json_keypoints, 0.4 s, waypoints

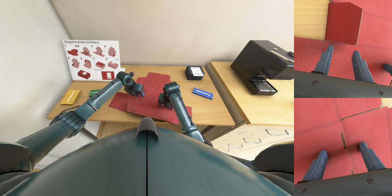R 462 -127 816, 15 -4 -99, -30 -95 0, 64. L 547 49 841, 23 -35 -91, -32 -91 27, 38. Base. Head 0 52. Camera 101 0 1370, 62 0 -79, 0 -100 0
{"right": {"points": [444.6, -121.6, 934.5, 474.8, -86.9, 816.0, 449.9, -166.7, 815.8]}, "left": {"points": [518.9, 90.4, 950.6, 537.4, 22.5, 849.2, 555.8, 75.3, 833.7]}, "base": [0.0, 0.0, 0.000], "head": [0.000, 0.907]}

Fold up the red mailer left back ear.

{"right": {"points": [443.4, -123.0, 916.0, 471.3, -87.2, 797.2, 447.7, -168.1, 797.2]}, "left": {"points": [450.0, 124.1, 946.2, 483.7, 65.7, 836.8, 507.0, 154.7, 835.2]}, "head": [0.001, 0.907]}
